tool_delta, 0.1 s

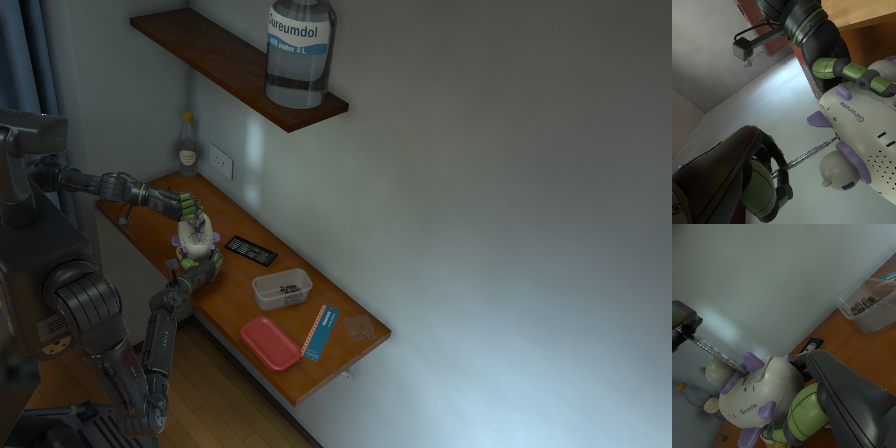R -226 1191 1294, -29 11 95, 96 3 29, 73, tips 16 3 125, 21 92 126, 4 90 125, -12 85 121, -28 104 102. L -222 1035 1310, 80 12 59, -59 -2 81, 0, tips 16 -38 105, 19 -54 107, 6 -46 62, -10 -43 56, -22 -42 51. Base. Camera 1271, 9 62 78, 99 -14 0

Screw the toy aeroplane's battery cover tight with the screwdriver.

R500500500500500500486t504554487i499463495m501480498r500500500l500501499 L506498501514501502500t507475482i508529469m500500499r500500500l500500500 B500500500
